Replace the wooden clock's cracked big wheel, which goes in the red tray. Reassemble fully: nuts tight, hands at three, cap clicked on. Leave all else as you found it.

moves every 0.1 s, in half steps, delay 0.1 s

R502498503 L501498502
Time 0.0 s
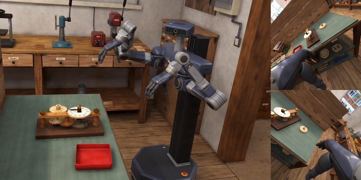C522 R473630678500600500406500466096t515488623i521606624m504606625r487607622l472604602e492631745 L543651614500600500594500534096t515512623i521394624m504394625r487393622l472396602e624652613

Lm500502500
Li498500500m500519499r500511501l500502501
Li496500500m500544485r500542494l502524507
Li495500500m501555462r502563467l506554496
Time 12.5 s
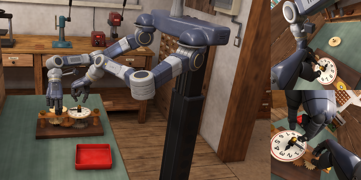C522 R420665569500600500524500403012t515534625i524560626m506560625r490540566l479539559e458622654 L445650575500600500599500485012t515472624i515434626m506456574r490460566l479461559e516597505

R503522501
hold
R503522501502498499500
hold
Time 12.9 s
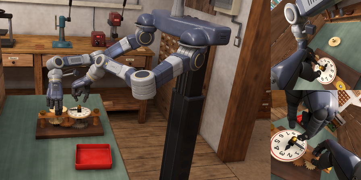C522 R420666569500600499524500403012t515533624i523560626m506560625r490540566l479539559e457622653 L446650575500600500599500485012t515472624i515434626m506456574r490460566l479461559e516597505

hold
Rt499500500 L497508499
L495518498
L497528499
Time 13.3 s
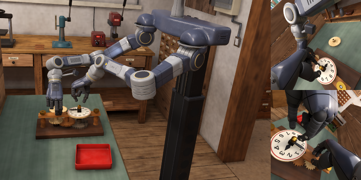C522 R420666568500600500525500403012t515533624i523560625m506560625r490540566l479539559e457622653 L445652575500600500599500485012t515472624i515434626m506456574r490460566l479461559e516599505

L500532500t500495500i500505500
L500530500t500494500i500506500e500512504
Ri501500500 L499522498t501494500i501506500e499504503
L500512500t500495500i500501500
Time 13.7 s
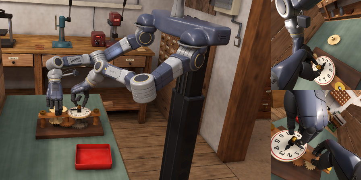C522 R420666568500600500525500403012t515533624i523560625m506560625r490540566l479539559e457622653 L445658575500600500599500485006t515468625i515438626m506456574r490460566l479461559e516601506

Lt500495500i500500499
R504522503t498501500i500501500 Lt500494498i501509497
Lt502482493i504523492m500500498r500499498l500500498
Lt504471486i507534484m500500497r500500497l501500497
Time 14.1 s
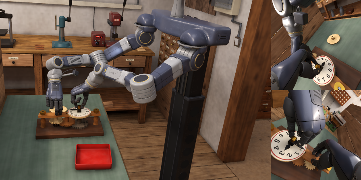C522 R420666568500600500525500403012t516533624i524560625m506560625r490540566l479539559e457622653 L445659575500600500599500485001t515464624i516440626m506456574r490460565l479461559e516601506

Rt498500500 Lt504467483i507536481m500500497r500500497
Rt497500500 Li507536481m500500497r500500497l501499497
Lm500500497r500500497
Lm500500497r500500497l500500498
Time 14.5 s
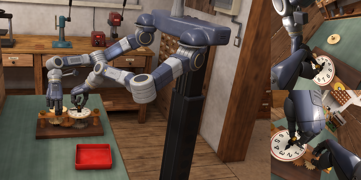C522 R420666568500600500525500403012t516533624i524560625m506560625r490540566l479539559e457622653 L445659575500600500599500485000t515464624i516441626m506456570r490460561l479460555e516602506

Lm500500497r500500497l500500498
hold
Rm501501500 Lt505467483m500500497r500499497l500499498
hold
Ri499500501 Lm500500497l500499498
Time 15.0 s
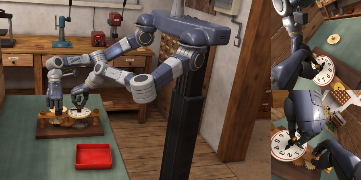C522 R420666568500600500525500403012t516533624i524560625m506560625r490540566l479539559e457622653 L445659575500600500599501485000t515464624i516441626m507456566r490459558l479460553e516602506

Rt496500500
Rm499500500 Lm500499498r499499499l500499499
Rt497501500
Ri501502500
L500496500r500498499
L500494500
Rt497501500 L500492500
L502490499
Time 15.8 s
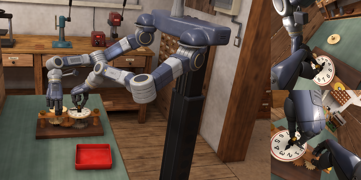C522 R420666568500600500525500403012t515533624i524560625m506561625r490540566l479539559e457622653 L445659575500600500599500485001t515464624i516441626m507455563r490457556l478458551e516601506

L502488499
L500486500
hold
Rt496500500
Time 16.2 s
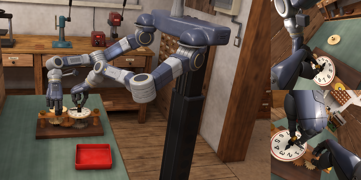C522 R420666569500600500525500403012t515534624i524560625m506561625r490540566l479539559e457622653 L445657575500600500599500485001t515464624i516441626m507455563r490457556l478458551e516601505

hold
hold
hold
hold
L501502497
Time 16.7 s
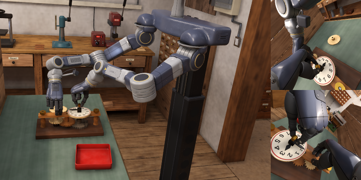C522 R421666569500600500525500403012t515534624i524560625m506561625r490540566l479539559e457622653 L445657575500600500599500485001t515464624i516441626m507455563r490457556l478458551e516601505

Ri500501501
hold
hold
R501508502t497490500i500511500m500508500 L499488498t504473488i505530485
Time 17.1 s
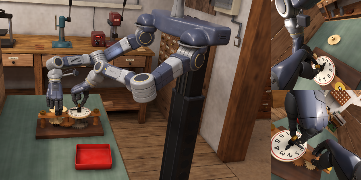C522 R421666568500600500525500403012t515533624i523560626m506561625r490540566l479539559e457622653 L445657574500600500599500485001t515463624i516441626m507455563r490457556l478458551e516601505

R498494501t497489500i500513500 L500474491t504478491i505526488
R497480499t498487500i500514500 L498476456500504500500t503481492i503523490
R502468499t501496500i500506500 L500486420500510500500t503483494i503521492e545480455
R506476499t503501500i500498500 L502496403500512500500t502484494i500519492
